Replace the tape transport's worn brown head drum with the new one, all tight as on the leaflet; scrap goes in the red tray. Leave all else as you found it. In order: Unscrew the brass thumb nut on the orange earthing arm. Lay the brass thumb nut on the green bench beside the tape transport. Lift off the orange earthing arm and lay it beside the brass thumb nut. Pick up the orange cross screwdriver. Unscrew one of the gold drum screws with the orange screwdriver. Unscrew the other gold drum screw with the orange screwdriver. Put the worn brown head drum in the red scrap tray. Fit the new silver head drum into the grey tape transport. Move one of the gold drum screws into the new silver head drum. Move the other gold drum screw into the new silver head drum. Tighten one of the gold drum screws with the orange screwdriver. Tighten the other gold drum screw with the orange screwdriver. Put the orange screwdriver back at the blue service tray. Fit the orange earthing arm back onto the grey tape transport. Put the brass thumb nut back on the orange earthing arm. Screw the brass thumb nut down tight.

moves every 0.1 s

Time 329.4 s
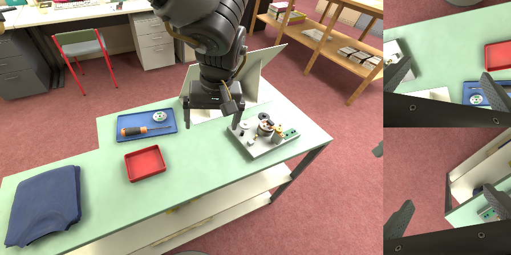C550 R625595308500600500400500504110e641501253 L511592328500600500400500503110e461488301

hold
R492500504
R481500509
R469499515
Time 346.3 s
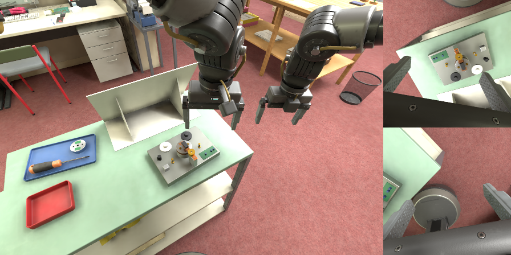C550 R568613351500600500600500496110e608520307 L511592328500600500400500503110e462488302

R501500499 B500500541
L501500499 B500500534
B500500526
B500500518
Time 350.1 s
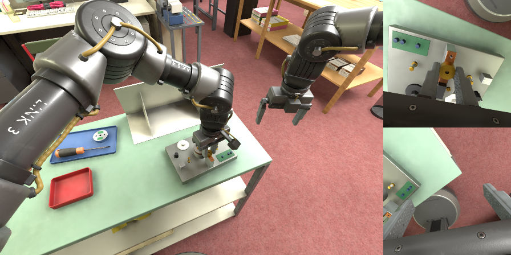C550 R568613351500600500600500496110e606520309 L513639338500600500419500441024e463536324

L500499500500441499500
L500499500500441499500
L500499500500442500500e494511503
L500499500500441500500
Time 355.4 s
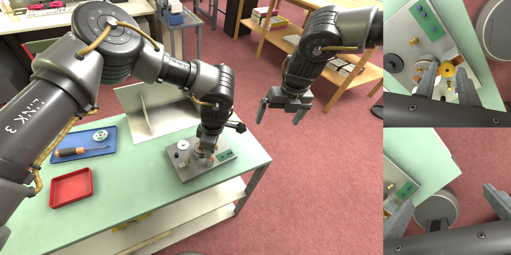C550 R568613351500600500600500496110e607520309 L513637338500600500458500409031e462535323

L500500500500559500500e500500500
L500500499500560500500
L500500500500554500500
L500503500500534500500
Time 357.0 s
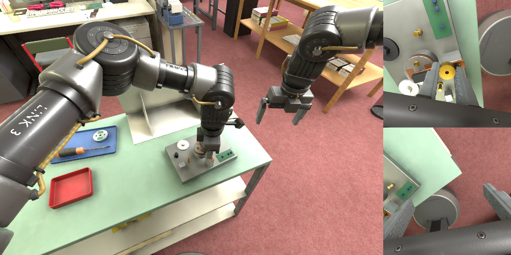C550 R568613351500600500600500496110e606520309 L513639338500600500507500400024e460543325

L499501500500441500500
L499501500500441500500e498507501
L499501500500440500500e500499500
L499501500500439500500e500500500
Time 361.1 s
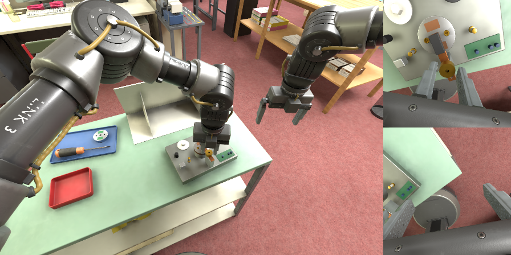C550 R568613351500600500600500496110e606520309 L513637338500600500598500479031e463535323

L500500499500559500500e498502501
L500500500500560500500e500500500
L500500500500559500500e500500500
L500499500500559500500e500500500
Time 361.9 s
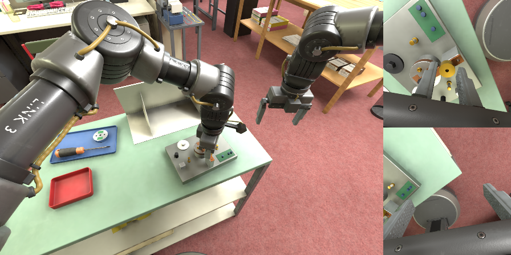C550 R568613351500600500600500496110e607520309 L514637338500600500457500409031e463535323

L499500500500559500500e500499500
L499500500499559500500
L500500500500555500500
L501503499500533500500
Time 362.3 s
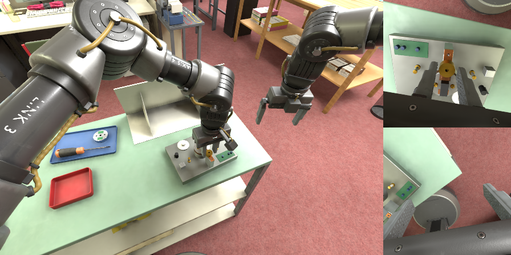C550 R568613351500600500600500496110e607520309 L514638338500600500405500470031e464532322

L500506500500511500469
hold
hold
L500500500500500500500
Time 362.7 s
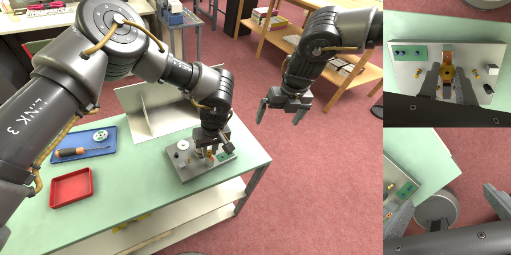C550 R568613351500600500600500496110e607520309 L513639338500600500403500474024e465533322

L500500500500496500500
L500500500500475500500
L500500500500453500500
L500500500500443500500
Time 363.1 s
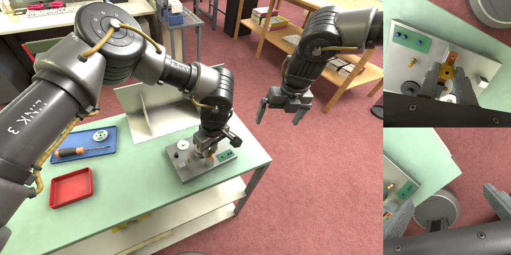C550 R568613351500600500600500496110e607520309 L513639338500600500426500433024e463535323

L500500500500441500500
L500500500500440500500
L500500500500441500500
L500500500500441500500
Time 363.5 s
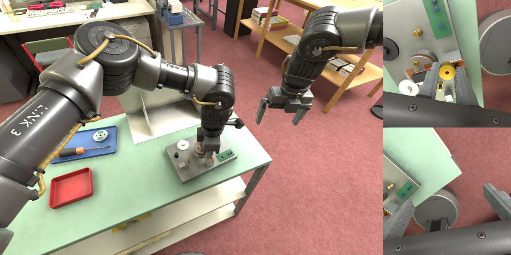C550 R568613351500600500600500496110e607520309 L513639338500600500507500400024e460543325

L500500500500440500500
L500500500500441500500e498506501
L500500500500442500500e500499500
L500500500500441500500e498501501
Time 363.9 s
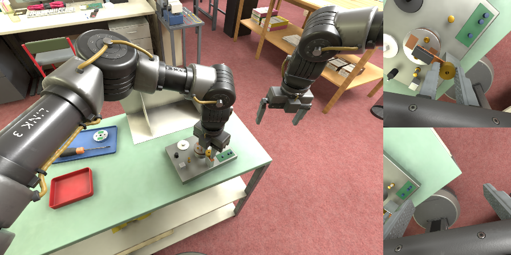C550 R568613351500600500600500496110e607520309 L513639338500600500583500444024e459546326

L500500500500441500500e498500501
L500500500500442500500e500499500
L500500500500442500500e500500500
L500500500500441500500e500498500
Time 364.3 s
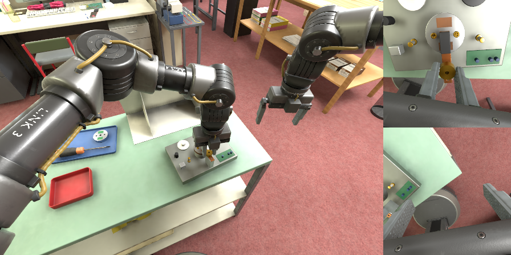C550 R568613351500600500600500496110e607520309 L513639338500600500596500529024e459546326

L500500500500441500500e500498500
L500500500500441500500e500500500
L500500500500441500500e500500500
L500500500500441500500e500504499
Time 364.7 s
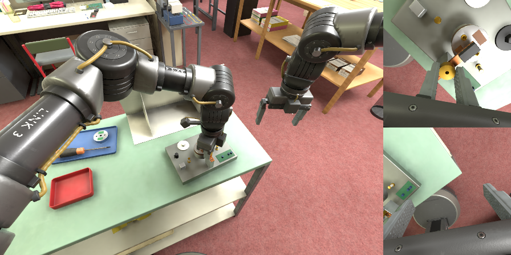C550 R568613351500600500600500496110e607520309 L514639338500600500537500593024e459546326

L500500500500441500500e500501500
L500500500500441500500e500500500
L500500500500441500500e500501500
L500500500500440500500e500500500
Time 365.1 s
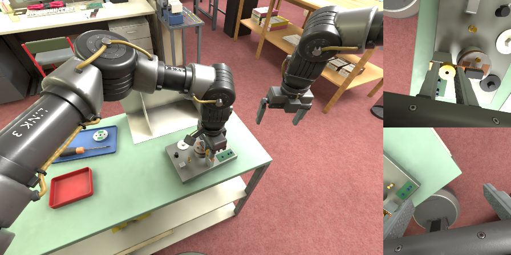C550 R568613351500600500600500496110e607520309 L513639338500600500450500587024e458546326

L500500500500446500500e500501500
L500500500500467500500
L500500500500488500500
hold
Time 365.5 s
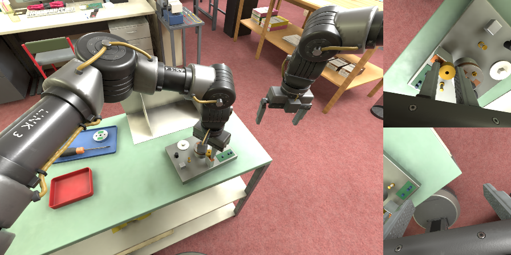C550 R568613351500600500600500496110e607520309 L513639338500600500419500559024e458547326

hold
L500500500500500500510
L500500500500500500507
hold
hold
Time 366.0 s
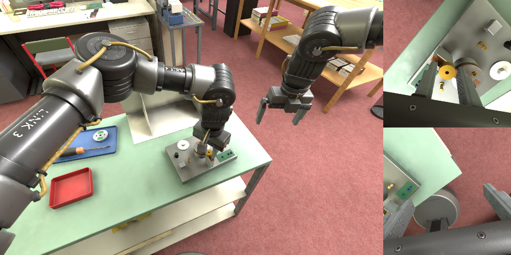C550 R568613351500600500600500496110e607520309 L513639338500600500419500559031e458547326

hold
L500497500
L500494500500504500500
L499495499500525500500
L499499499500547500500e503484498
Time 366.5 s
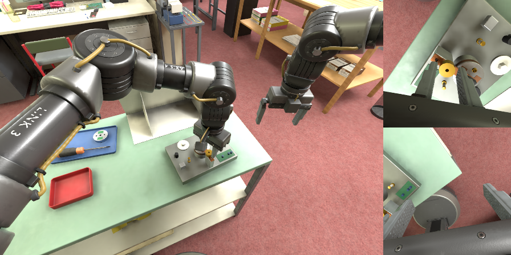C550 R568613351500600500600500496110e607520309 L513637338500600500430500572031e458545326

L500500500500557500500
L500499500500559500500
L500500500500558500500
L499500500500558500500e509483495
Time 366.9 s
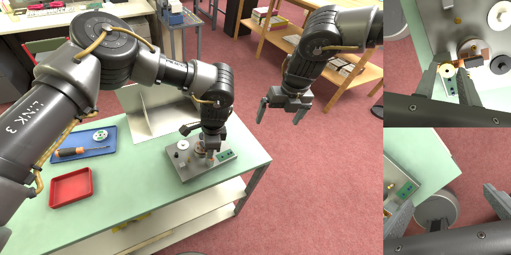C550 R568613351500600500600500496110e606520309 L513637338500600500511500599031e460538325

L499500500500559500500e507486496
L500499500500560500500e503493498
L500500500500559500500e500500500
L500500500500559500500e500501500
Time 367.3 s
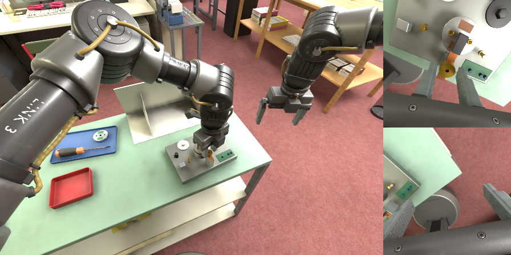C550 R568613351500600500600500496110e606520309 L513637338500600500584500554031e462535324

L500500500500559500500e500501500
L500499500500558500500e500500500
L500499500500559500500e498502501
L500500500500559500500e498502501
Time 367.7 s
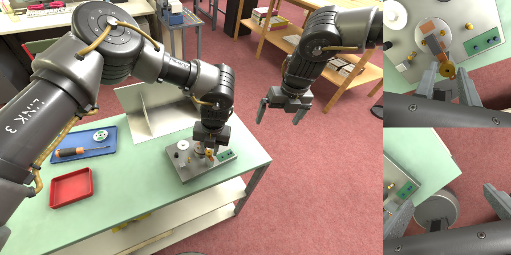C550 R568613351500600500600500496110e606520309 L513637338500600500594500467031e462535324

L500500500500559499500
L500500500500559499500e501496499
L499500499500559500500e498502501
L500500499500559500500e499503501
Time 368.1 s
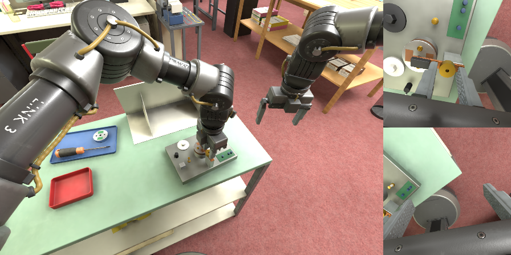C550 R568613351500600500600500496110e606520309 L513637338500600500534500406031e462535324

L500500500500559500500e500500500
L500500500500559500500e500500500
L500500500500559500500e500500500
L500500500500554500500e499499500
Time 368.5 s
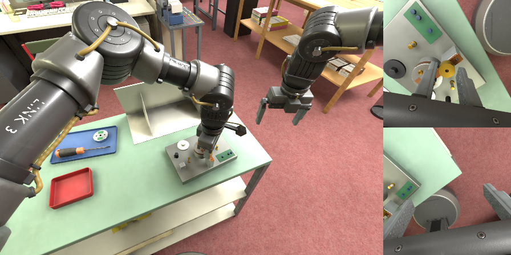C550 R568613351500600500600500496110e607520309 L513638338500600500447500415031e463535324

L500503500500534500500
L499506500500512500469
hold
L500501500
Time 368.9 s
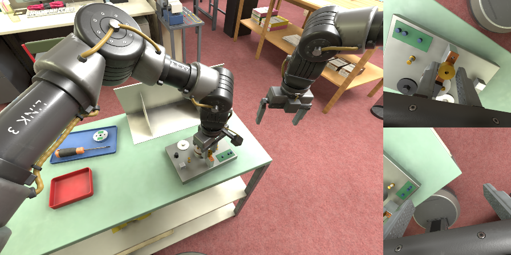C550 R568613351500600500600500496110e607520309 L513639338500600500424500435024e463536323

L500500499500500500500
L500500499500496500500
L500500499500475500500
L500500500500453500500
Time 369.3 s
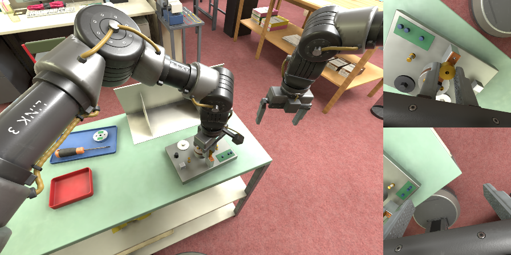C550 R568613351500600500600500496110e607520309 L513639338500600500436500423023e462537324

L500500500500443500500
L500500500500441500500
L500500500500440500500
L500500500500440500500
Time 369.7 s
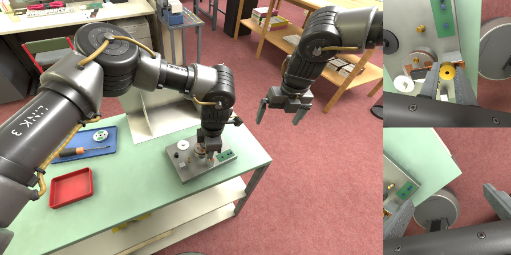C550 R568613351500600500600500496110e607520309 L513639338499600500519500402023e460544325

L500500500500442500500e496507502
L500500500501441500500e498504501
L500500500501441500500e498501501
L500500500500441500500e499497501
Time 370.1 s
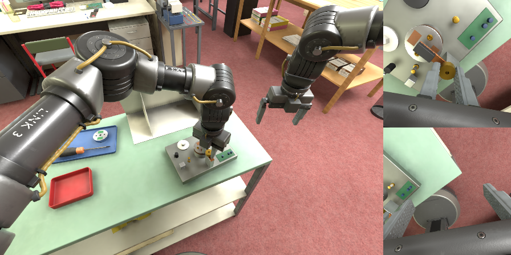C550 R568613351500600500600500496110e607520309 L513639338500600500588500453023e458546326

L500500500500441500500e500500500
L500500500500441500500e500499500
L500500500500441500500e500498500
L500500500500441500500e500501500
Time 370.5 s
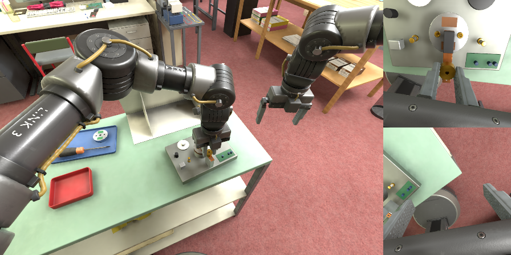C550 R568613351500600500600500496110e607520309 L513639338500600500592500540023e459546326

L500500500500441500500e500501500
L499500500500441500500e500498500
L499500500500442500500e500498500
L500500500500441500500e500501500
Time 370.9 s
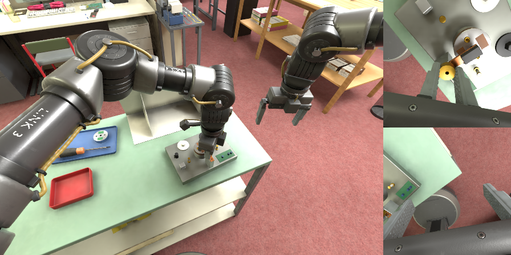C550 R568614351500600500600500496110e606520309 L513640338500600500526500596023e458547326

L500500500500441500500e500501500
L500500500500441500500e499500501
L500500500500442500500e499500501
L500500500500445500500e499500501
